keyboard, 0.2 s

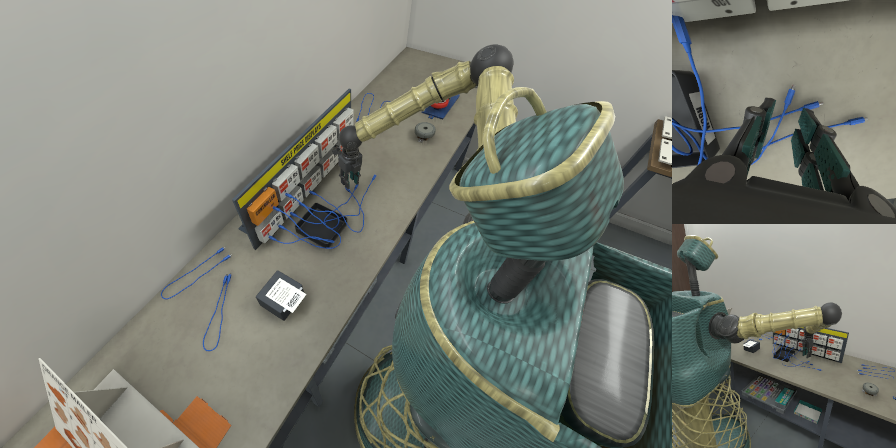R 18 1023 975, -2 100 5, 83 -1 55, 34. Base. Camera 1912, -3 81 59, 100 4 0

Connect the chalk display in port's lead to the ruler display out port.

> d10 f10 w10 e1
